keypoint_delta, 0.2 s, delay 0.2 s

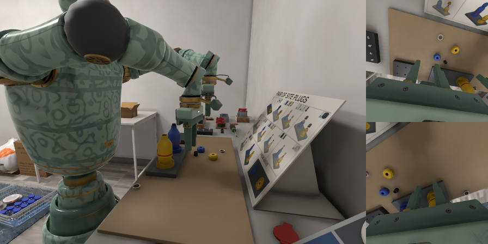R 23 196 545, 0 100 0, -40 0 -92, 29. L 108 134 774, -1 100 0, -18 -1 -98, 35. Camera 303, 0 22 98, 100 1 0

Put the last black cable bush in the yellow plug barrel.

R520539603505501498496501503 L568552537503501506501500497
